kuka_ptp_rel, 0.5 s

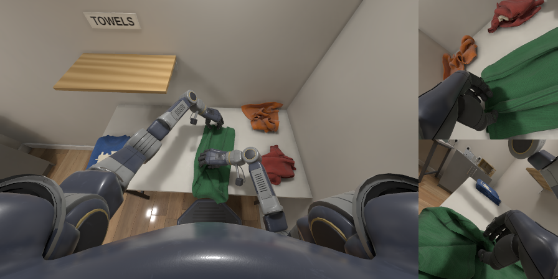R joints -13 -8 3 95 61 -72 -84, 333 16 35, 6 40 -91, 15 90 41, 26, tips 15 26 124, 21 67 125, 4 67 126, -13 68 121, -28 70 109. L joints -1 53 -44 31 76 -67 -83, 565 -30 30, 0 -7 -100, 3 100 -7, 26, tips 15 -26 124, 21 -67 125, 4 -67 125, -13 -68 121, -28 -69 110. Torso joints 631. Base. Head 0 60. Camera 100 0 695, 50 0 -87, 0 -100 0

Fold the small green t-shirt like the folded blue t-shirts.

R: PTP_REL {A1 3.10, A2 -2.74, A3 4.21, A4 4.29, A5 1.18, A6 -5.77, A7 -1.44}
R: GRIP(26.8)
L: PTP_REL {A1 -2.19, A2 -0.33, A3 0.01, A4 3.20, A5 -1.33, A6 1.57, A7 5.56}
L: GRIP(26.7)
